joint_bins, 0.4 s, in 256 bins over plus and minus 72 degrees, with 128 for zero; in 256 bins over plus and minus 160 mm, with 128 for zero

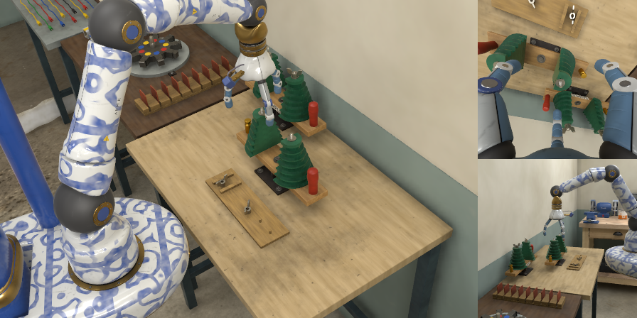R joints -41 26 -9 89 5 65 -66, 465 275 212, 1 1 -100, -11 99 0, 126, tips 0 -70 147, 62 36 147, -62 36 147. Torso joints 534. Base. Camera 257 -822 1040, 10 74 -67, 97 -21 -10

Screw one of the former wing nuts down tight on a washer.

133 118 131 142 125 123 104 181 128 133 128 119 123 128 137 123 128 128 128 128 128
